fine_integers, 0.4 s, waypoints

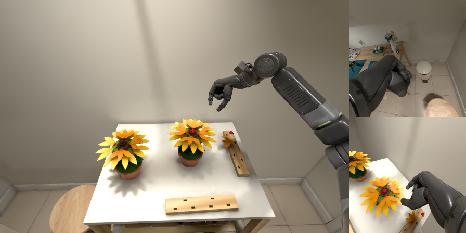R 523 -313 1103, -7 30 -95, 97 26 2, 17, tips 15 24 125, 15 69 126, 6 44 74, -10 40 66, -21 39 59. L 487 609 1097, 34 4 -94, 15 -99 2, 0, tips 21 -44 80, 18 -47 124, 6 -44 74, -10 -40 67, -22 -39 60. Base. Head -16 39. Camera 76 -23 1465, 74 -22 -64, -28 -96 0
52344,-31302,110294,-17525,-22909,-2979,1739,1536,2393,12466,1499,6889,12552,626,4375,7405,-1013,3991,6607,-2099,3916,5921,48698,60934,109686,-30750,-2357,-5399,0,2071,-4378,8031,1769,-4743,12446,583,-4351,7443,-966,-3980,6662,-2199,-3854,5986,0,0,0,-2806,6822

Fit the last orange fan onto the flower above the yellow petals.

52851,-43265,100683,-22704,-18554,-3464,1690,1529,2440,12463,1467,6893,12549,620,4401,7433,-1020,3999,6646,-2124,3921,5909,48661,60915,109718,-30740,-2358,-5398,0,2127,-4362,8060,1760,-4769,12474,585,-4350,7433,-968,-3980,6652,-2196,-3854,5977,-2,-17,-2,-2802,6822
